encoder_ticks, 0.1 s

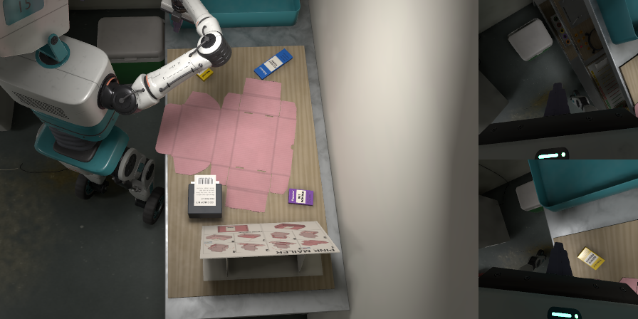R joints 125 46 -126 102 -63 65 43, 481 -202 163, 6 21 -98, 1 -98 -21, 0. L joints 122 47 -124 102 -64 66 44, 481 202 163, 6 -21 -98, -1 -98 21, 0. Torso joints 398. Base. Camera -464 -743 1616, 34 8 -94, 34 -94 4
3465,2571,609,3208,1336,2787,2542,0,3442,2581,641,3207,1318,2804,2550,0,398,0,0,2048

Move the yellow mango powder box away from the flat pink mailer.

3469,2575,609,3216,1333,2786,2546,0,3446,2584,641,3215,1315,2803,2555,0,398,14,0,2048
